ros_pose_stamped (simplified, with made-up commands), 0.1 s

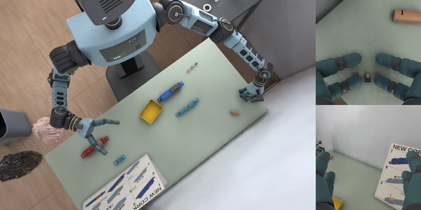R 423 -221 331, 74 67 -8, 67 -74 4, 112, tips 19 -66 131, 19 66 131, -19 66 131, -19 -66 131. L 564 505 7, 45 -33 -83, -59 -81 0, 17, tips 19 16 109, 19 -16 109, -19 -16 109, -19 16 109. Base. Camera 503 -39 1221, -12 6 -99, 45 89 0
right_pose: {position: {x: 0.4233, y: -0.2207, z: 0.3308}, orientation: {x: -0.682, y: -0.277, z: -0.636, w: 0.231}}
right_gripper: {position: 0.1117}
right_thumb: {thumb_x: 0.0186, thumb_y: -0.0659, thumb_z: 0.1311}
right_index: {index_x: 0.0186, index_y: 0.0657, index_z: 0.1312}
right_middle: {middle_x: -0.0186, middle_y: 0.0657, middle_z: 0.1312}
right_ring: {ring_x: -0.0186, ring_y: -0.0657, ring_z: 0.1312}
left_pose: {position: {x: 0.5643, y: 0.5048, z: 0.0065}, orientation: {x: 0.908, y: -0.298, z: 0.278, w: 0.092}}
left_gripper: {position: 0.0166}
left_thumb: {thumb_x: 0.0186, thumb_y: 0.0164, thumb_z: 0.1092}
left_index: {index_x: 0.0186, index_y: -0.0164, index_z: 0.1090}
left_middle: {middle_x: -0.0186, middle_y: -0.0164, middle_z: 0.1085}
left_ring: {ring_x: -0.0186, ring_y: 0.0161, ring_z: 0.1086}
base: {forward: 0.0000, left: 0.0000, turn_left: 0.000}

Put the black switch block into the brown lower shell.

right_pose: {position: {x: 0.4235, y: -0.2204, z: 0.3309}, orientation: {x: -0.682, y: -0.277, z: -0.636, w: 0.231}}
left_pose: {position: {x: 0.5643, y: 0.5048, z: 0.0051}, orientation: {x: 0.908, y: -0.298, z: 0.278, w: 0.093}}
left_gripper: {position: 0.0108}
left_thumb: {thumb_x: 0.0185, thumb_y: 0.0114, thumb_z: 0.1092}
left_index: {index_x: 0.0186, index_y: -0.0114, index_z: 0.1090}
left_middle: {middle_x: -0.0186, middle_y: -0.0124, middle_z: 0.1095}
left_ring: {ring_x: -0.0186, ring_y: 0.0121, ring_z: 0.1096}
base: {forward: -0.0001, left: 0.0001, turn_left: 0.000}
